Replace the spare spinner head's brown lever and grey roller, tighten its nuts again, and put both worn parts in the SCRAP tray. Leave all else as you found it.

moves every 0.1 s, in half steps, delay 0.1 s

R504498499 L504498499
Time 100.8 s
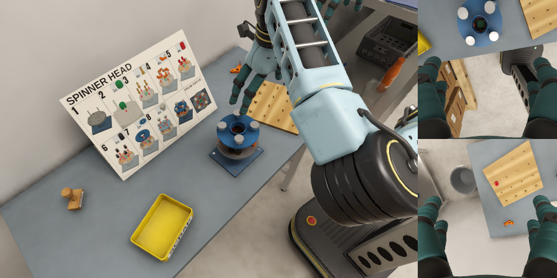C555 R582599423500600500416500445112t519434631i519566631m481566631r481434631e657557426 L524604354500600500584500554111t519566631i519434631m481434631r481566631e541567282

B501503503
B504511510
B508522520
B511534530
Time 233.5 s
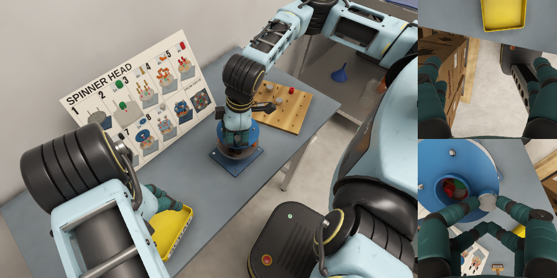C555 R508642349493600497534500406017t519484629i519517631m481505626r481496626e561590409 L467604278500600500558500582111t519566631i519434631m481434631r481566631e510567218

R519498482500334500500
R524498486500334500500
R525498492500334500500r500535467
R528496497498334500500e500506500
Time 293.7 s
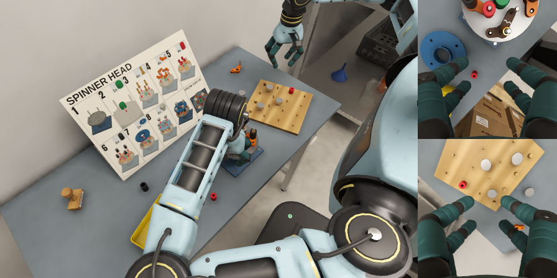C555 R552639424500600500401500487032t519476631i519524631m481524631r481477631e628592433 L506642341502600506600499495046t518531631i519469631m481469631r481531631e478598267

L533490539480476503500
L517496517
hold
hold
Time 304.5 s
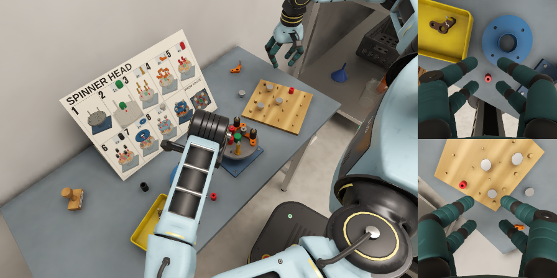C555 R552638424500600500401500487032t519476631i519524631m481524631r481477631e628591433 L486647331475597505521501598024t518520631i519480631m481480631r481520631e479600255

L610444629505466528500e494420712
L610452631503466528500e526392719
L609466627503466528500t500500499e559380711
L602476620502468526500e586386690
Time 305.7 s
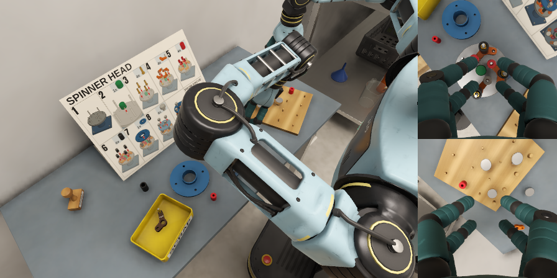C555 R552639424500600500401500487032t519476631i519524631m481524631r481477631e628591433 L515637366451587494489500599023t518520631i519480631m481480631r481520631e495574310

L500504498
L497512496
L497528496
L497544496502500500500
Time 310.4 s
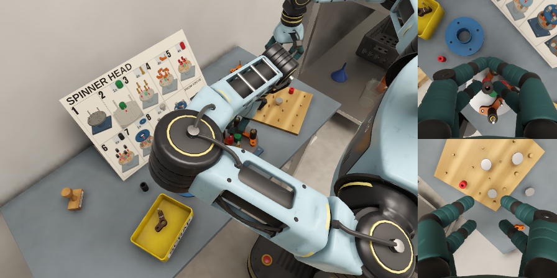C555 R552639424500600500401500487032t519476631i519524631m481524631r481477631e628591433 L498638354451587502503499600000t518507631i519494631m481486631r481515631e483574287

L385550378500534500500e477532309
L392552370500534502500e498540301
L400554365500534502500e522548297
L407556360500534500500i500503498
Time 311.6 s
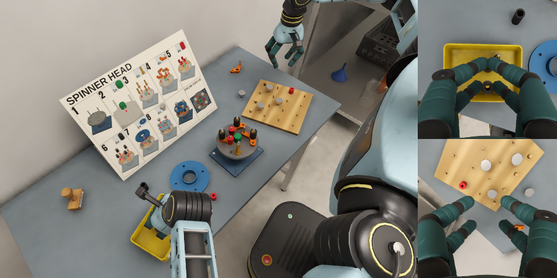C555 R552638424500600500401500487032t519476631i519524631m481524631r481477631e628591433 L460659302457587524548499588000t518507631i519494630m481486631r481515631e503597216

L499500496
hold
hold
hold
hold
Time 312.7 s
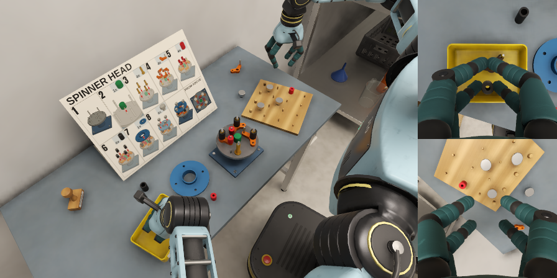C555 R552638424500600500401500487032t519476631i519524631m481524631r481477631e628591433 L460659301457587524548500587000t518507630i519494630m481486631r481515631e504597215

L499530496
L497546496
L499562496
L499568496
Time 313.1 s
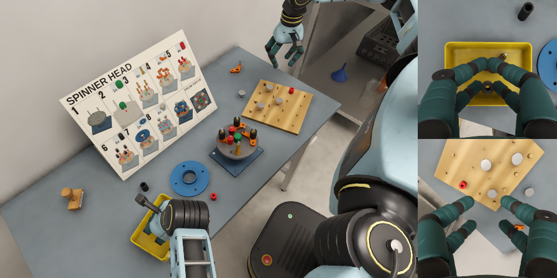C555 R552638424500600500401500487032t519476631i519524631m481524631r481477631e628591433 L459665301457587524548500588000t518507630i519494630m481486631r481515631e503597216

L502558498
L502540498
L504522499
L504510499500500500500
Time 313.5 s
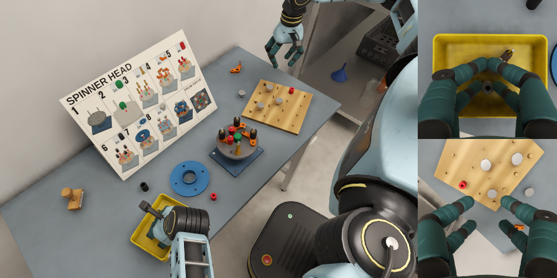C555 R552639424500600500401500487032t519476631i519524631m481524631r481477631e628591433 L459673300457587524548500587000t518507630i519494630m481486631r481515631e501597218

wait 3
Lt500499499
hold
hold
Li500503499
hold
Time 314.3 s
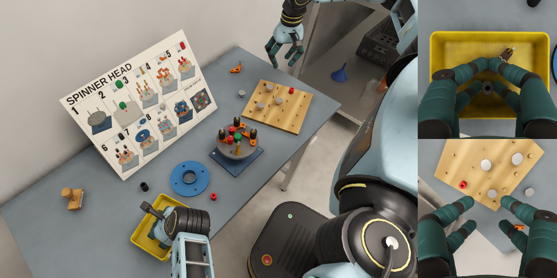C555 R552638424500600500401500487032t519476631i519524631m481524631r481477631e628591433 L459674301457587524548500588000t518507630i519494630m481486631r481515631e500597218

hold
hold
Lt500498500
hold
hold
hold
Lt500498499
hold
hold
hold
Lt500498499
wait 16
R499504506500516500500t500493500i500507500m500507500r500492500 Lm500506498
R495510515500534500500 Lt500503500i500498500m500503499r500497499
R485522531500568500500 Lt500510501i500490501m500498500r500502500
R477532545502598500500r500497500 Lt500514501i500485501m500495500r500505500
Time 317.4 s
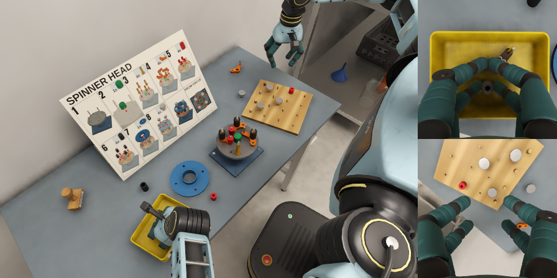C555 R551640426500600500400500502043t519470631i519530631m481530631r481470631e627592434 L459674301457587524548500588002t518510631i519492630m481485631r481516631e500597218

R471540556502626500500 Lm500494500r500505500
R466546559502642500500 Lt500506500
R461548557502650500500
R459548556502652500500e452510506 Li500499500m500499500
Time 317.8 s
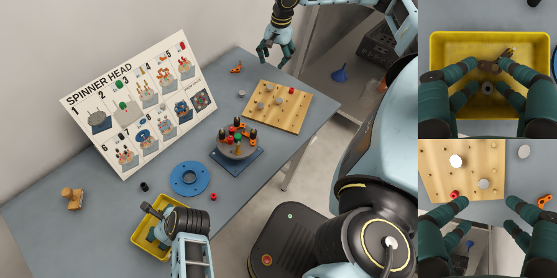C555 R546647434501600500425501566045t519469631i519531631m481531631r481469631e622594434 L459674301457587524548500588025t518521631i519479631m481480631r481520631e500597218

R454548553504652499500e448508505 L500494498
R450548551504654499500e441506502 L500486498t500499500i500501500
R443548548502654500500 L502470500
R439548549502654500500 L502452500
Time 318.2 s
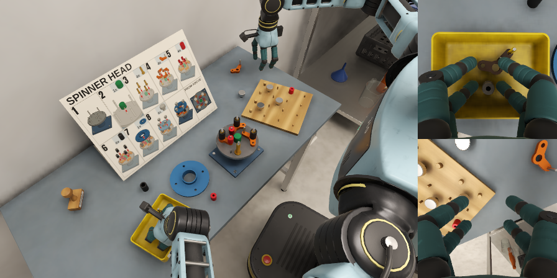C555 R539653442502600500487501599045t519469631i519531631m481531631r481469631e616595435 L459673300457587524548500588025t518521631i519479631m481480631r481520631e501597218

R434550550502654500500 L502438500
R430550553502652500500 L502430500
R430548551502648500500e409522481 L502436500
R432546550502638502500e411520477 L502450500
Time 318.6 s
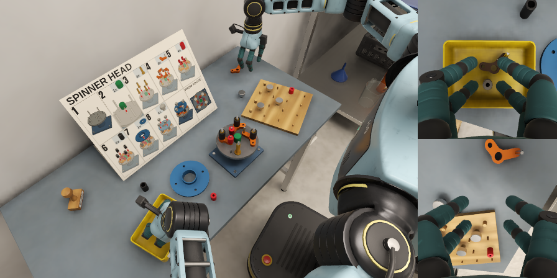C555 R528662451503600497571500570045t519469631i519531631m481531631r481469631e600599433 L459662301457587524548500588024t518520631i519480631m481480631r481520631e504597216

R444538540502614502500 L502470500
R459530531502584502500
R477518518502550502500
R489508508502526502500
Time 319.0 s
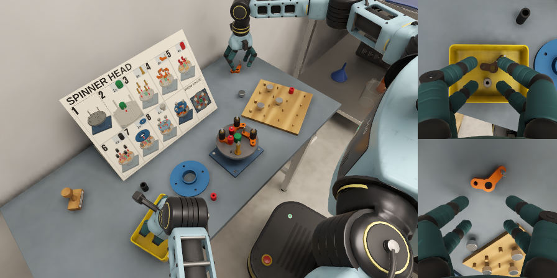C555 R520668457502600497597499525045t519469631i519531631m481531631r481469631e590601430 L459659301457587524548500588024t518520631i519480631m481480631r481520631e505598215

R496502503
hold
hold
hold
R502498500
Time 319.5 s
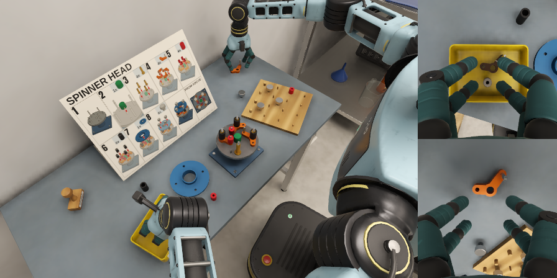C555 R519668457501600497598500520045t519469631i519531631m481531631r481469631e589601430 L459659301457587524548500588024t518520631i519480631m481480631r481520631e505598215

hold
R504498501
hold
hold
R502498500
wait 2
R500502498
R500510498
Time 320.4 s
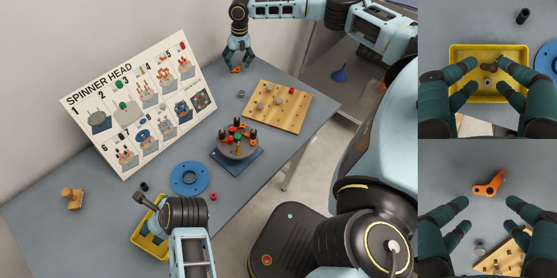C555 R519668457501600497598500520045t519469631i519531631m481531631r481469631e589601430 L459659301457587524548500588024t518520631i519480631m481480631r481520631e505598215

R498524498
R498538498
R498548498
R500552498
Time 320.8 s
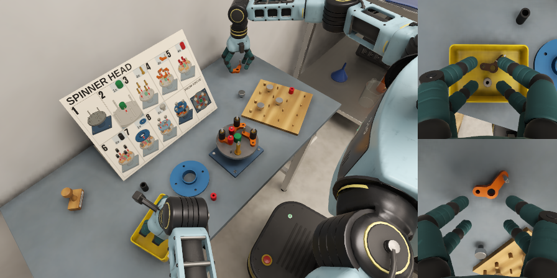C555 R519672457501600497598500520045t519469631i519531631m481531631r481469631e588604429 L459659301457587524548500588024t518520631i519480631m481480631r481520631e505598215

R500542498
R502530498
hold
hold
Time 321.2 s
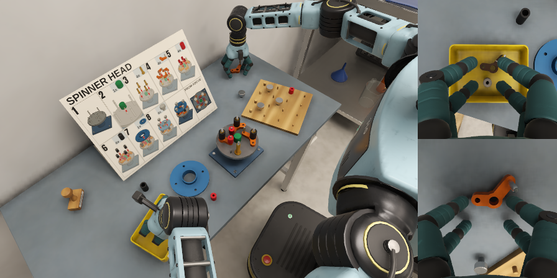C555 R518678457501600497598500520045t519469631i519531631m481531631r481469631e586606428 L459659301457587524548500588024t518520631i519480631m481480631r481520631e505598215

hold
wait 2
Rt500510500i500495500m500490500r500510500
L502498500
Rt500505500m500495500r500505500
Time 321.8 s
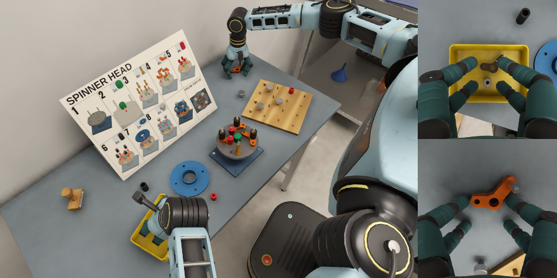C555 R518679457501600498598500520044t519471631i519531631m481530631r481470631e586606428 L459659301457587524548500588024t518520631i519480631m481480631r481520631e504598215

R502502500t500499500i500499500m500496500r500504500
Rt500503499i500493499m500496499r500504499
Rt500508498i500488497m500491497r500510497
Rt500511497i500483496m500487496r500513496
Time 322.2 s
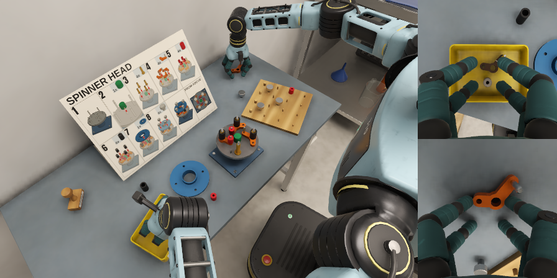C555 R519679457501600498598500520037t519475631i519529631m481521631r481479631e586606428 L459659300457587524548500588024t518520631i519480631m481480631r481520631e504598215

hold
Rt500510498i500483496m500492498r500508498
R502500500498498500500
hold
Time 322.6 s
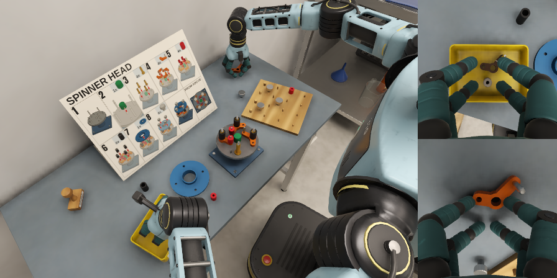C555 R519679457501600498598499520033t519478630i519527631m481510627r481491627e586607428 L459659300457587524548500588024t518520631i519480631m481480631r481520631e504598215

hold
R502496498500500500500
R502488498
R503472495500496500500
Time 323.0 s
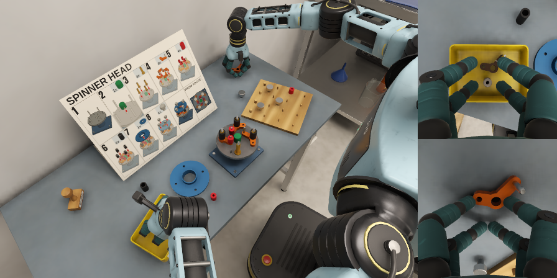C555 R518679457501600497598500521033t519478631i519527631m481508627r481492627e586606428 L459659301457587524548500588024t518520631i519480631m481480631r481520631e504598215

R505454491500486500500t500507498i500488497m500505501r500495501
R508440478500458500500t500504499i500492499m500508503r500491503e520468513
R510432464500428500500m500508503
R513430449500392500500m500505502
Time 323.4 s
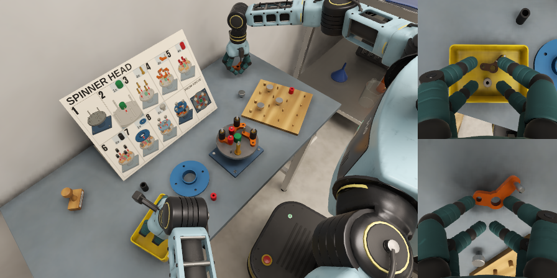C555 R519673456501600498596500528034t519477631i519527631m481511628r481489628e588604429 L459659301457587524548500588024t518520631i519480631m481480631r481520631e505598215

R516430438500364500500t500506499i500489498m500501500r500499500
R515432434500348500500t500507498i500488497m500497499r500503499e526472512
R511432433498340498500t500508498i500486496m500496498r500505498e517472507
R505432434498338498500t500509497i500485496m500495498r500505498e511470504
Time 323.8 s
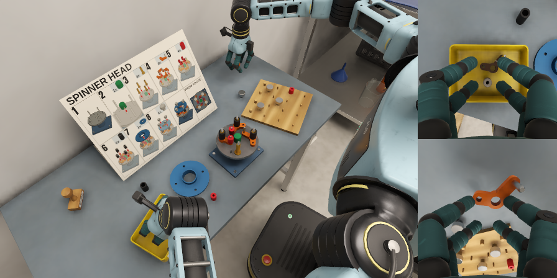C555 R521661446502600500552499585034t519477631i519527631m481515629r481485629e595598432 L459659301457587524548500588024t518520631i519480631m481480631r481520631e504597215

R499434435498336498500t500510497i500484495m500495498r500505498e502472502
R493434436500336500500i500483495m500495498r500504498e494474499
R488436433500336500500m500497499r500503499e491476497
R483444428500338500500e485480495
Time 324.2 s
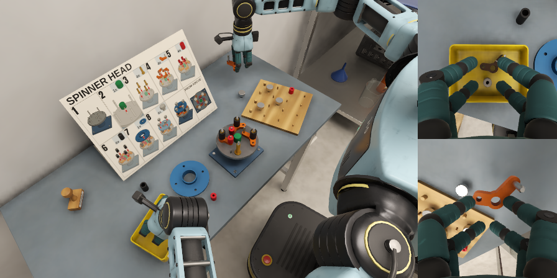C555 R520651436502600502468499595033t519478631i519527631m481509627r481491627e595593432 L459659301457587524548500588024t518520631i519480631m481480631r481520631e504597215

R478452421500338498500e478482492
R475466413500338498500e470488489
R473476405500338498500e463490486
R472482395500338500500
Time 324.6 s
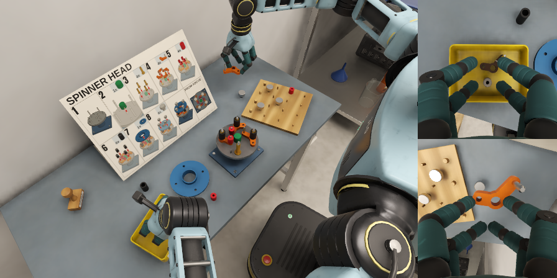C555 R516644424501600503407500536033t519478631i519527631m481508627r481492627e592591431 L459659301457587524548500588024t518520631i519480631m481480631r481520631e504597215

R471486389500338500500
R472488383498338500500
R475490377498336498500e445494473
R478490372498336498500
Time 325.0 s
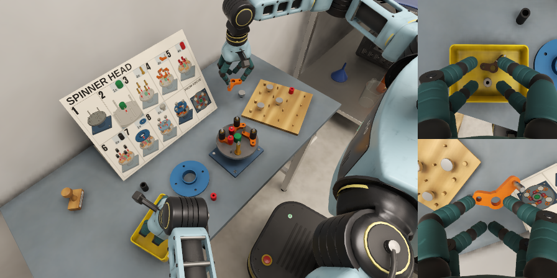C555 R512642410499600503407500462033t519478631i519527631m481508627r481492627e586591429 L459659300457587524548500588024t518520631i519480631m481480631r481520631e504598215

R483488369500336500500
R487488366500338500500
R493490365498338500500
R499492366498338500500e442500457
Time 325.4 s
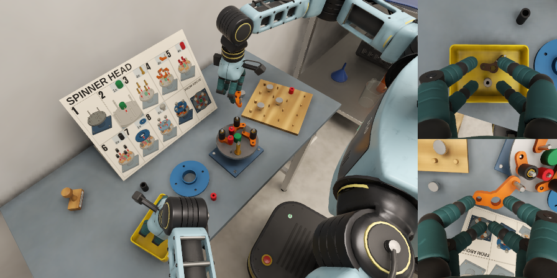C555 R508640387498600501481501402033t519478631i519527631m481508627r481492627e575590422 L459659300457587524548500588024t518520631i519480631m481480631r481520631e504597215

R503494367498338500500e441498451
R510496368498338500500e445498451
R514498372498338500500e446504448
R518498379498342500500e448506446
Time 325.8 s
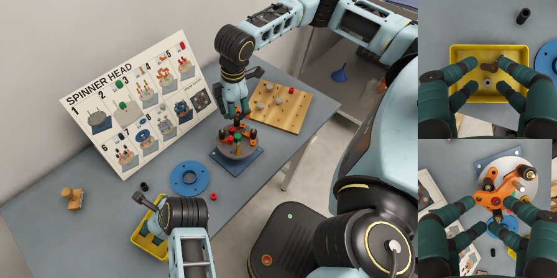C555 R508640366498600499563500422033t519478631i519527631m481508627r481492627e566590415 L459659300457587524548500588024t518520631i519480631m481480631r481520631e504597215

R520500391498352500500e455506449
R517500412498378502500e462504454
R513500437498408502500e474500466
R510500464498444502500e484500478
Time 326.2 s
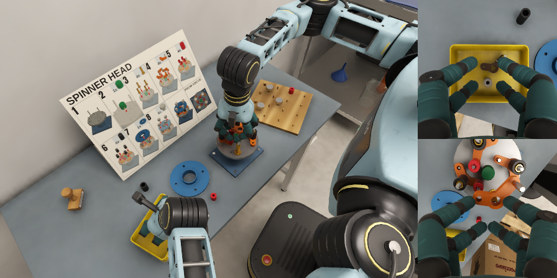C555 R510640349500600498599499487033t519478631i519527631m481508627r481492627e560591408 L459659300457587524548500588024t518520631i519480631m481480631r481520631e504597215

Re492500489
R503500495500490500500
Rt500507498i500488497m500504502r500496502
R502500500t500504499i500492498m500508503r500492503
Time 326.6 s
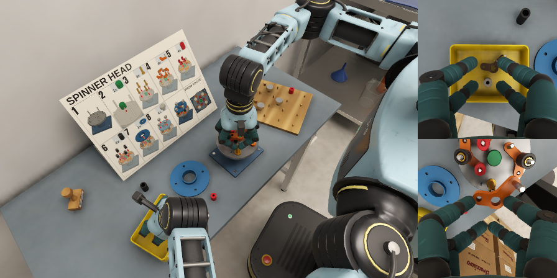C555 R510640346500600497600500505033t519478631i519527631m481508627r481492627e559591407 L459659300457587524548500588024t518520631i519480631m481480631r481520631e504597215

hold
hold
R504502499502494502500
R504508497504490501500
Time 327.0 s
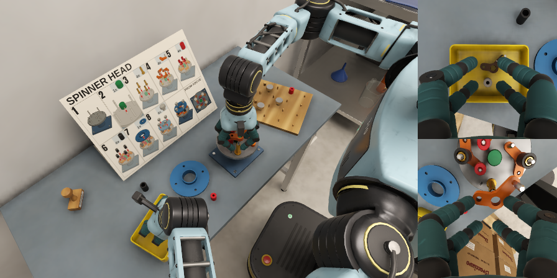C555 R510640346500600497600500505034t519477631i519527631m481516629r481485629e559591406 L459659300457587524548500588024t518520631i519480631m481480631r481520631e504597215

R504522497508484501500
R502532498508484501500
R502538498508486501500
R502536500
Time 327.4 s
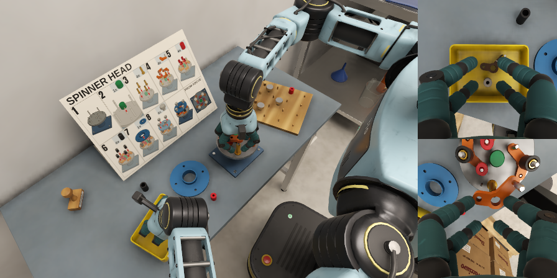C555 R510643345500600501599500513034t519477631i519527631m481516629r481484629e557592405 L459659300457587524548500588024t518520631i519480631m481480631r481520631e504597215

R504528499
R504518499
hold
hold
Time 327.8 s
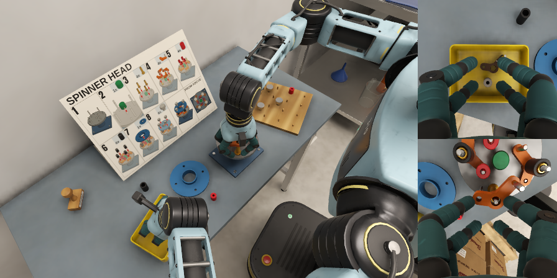C555 R510648345500600503599500515034t519477631i519527631m481516629r481484629e557593404 L459659300457587524548500588024t518520631i519480631m481480631r481520631e504597215

R502500502
R502500502
hold
hold
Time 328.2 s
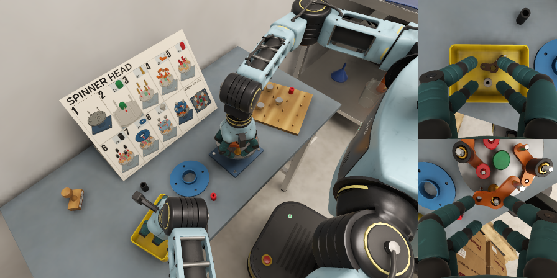C555 R510648345500600503599500515034t519477631i519527631m481516629r481484629e557593405 L459659300457587524548500588024t518520631i519480631m481480631r481520631e504597215

hold
hold
R504510499
R504524499
R504540499
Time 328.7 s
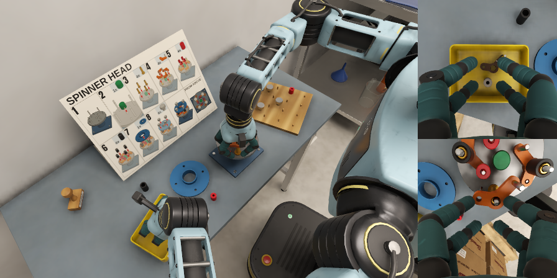C555 R510649345500600503599500515034t519477631i519527631m481516629r481484629e557594404 L459659300457587524548500588024t518520631i519480631m481480631r481520631e504597215

R502550502
R502546502
R502534502
hold
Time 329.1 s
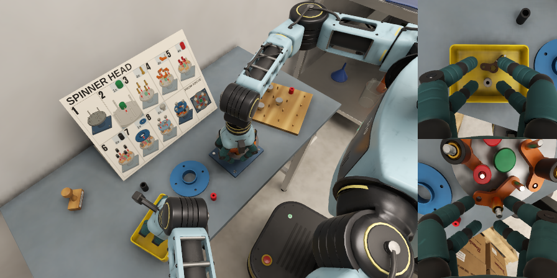C555 R510657345500600503599499515034t519477631i519527631m481516629r481484629e557597404 L459659300457587524548500588024t518520631i519480631m481480631r481520631e504597215

hold
R502502500
hold
hold
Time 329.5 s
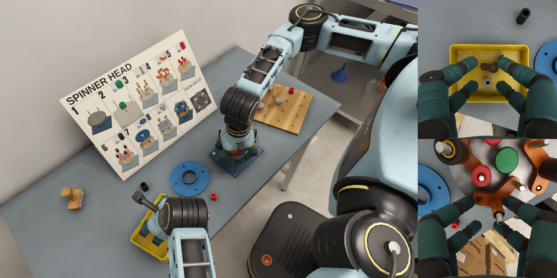C555 R510658345500600503599500515034t519477631i519527631m481516629r481484629e557598404 L459659300457587524548500588024t518520631i519480631m481480631r481520631e504597215

hold
Rt500504499i500493499
Rt500501500i500498500
Rt500499500i500501500m500501500r500499500
Rt500497500i500503500m500504500r500496500
Rt500495500i500505500m500506500r500494500
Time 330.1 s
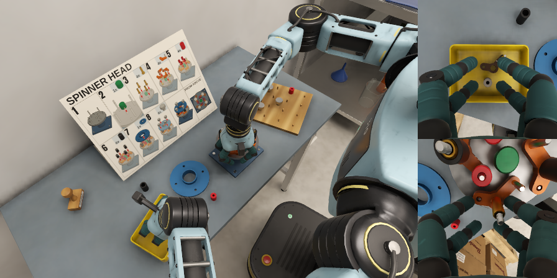C555 R510658345500600503599500515037t519476631i519529631m481516629r481484629e557598404 L459659300457587524548500588024t518520631i519480631m481480631r481520631e504597215

Rt500492500i500508500m500512501r500488501
Rt500495500i500504500m500511501r500489501
Ri500499499m500509501r500491501
Ri500497500
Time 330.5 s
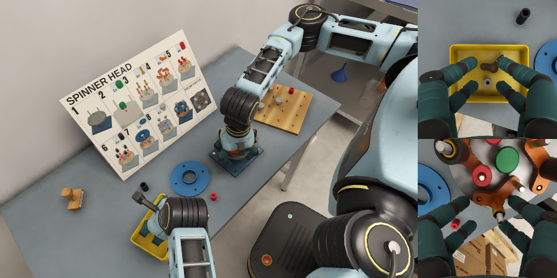C555 R510658345500600503599500515049t519469631i519534631m481527630r481473630e557598404 L459659300457587524548500588024t518520631i519480631m481480631r481520631e504597215

Rm500503501r500497501
R504494501
R504484501i500499500
R502464502
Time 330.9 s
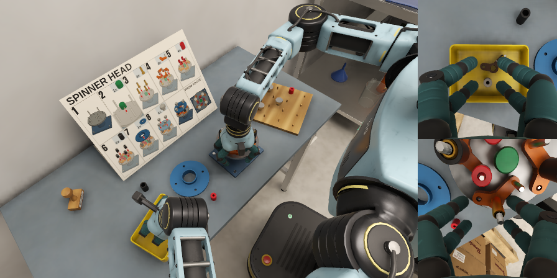C555 R510657345500600503599500515046t519469631i519532631m481531631r481469631e557598404 L459659300457587524548500588024t518520631i519480631m481480631r481520631e504597215

R502446500
R502428500
R502420500
R502426502e500464498
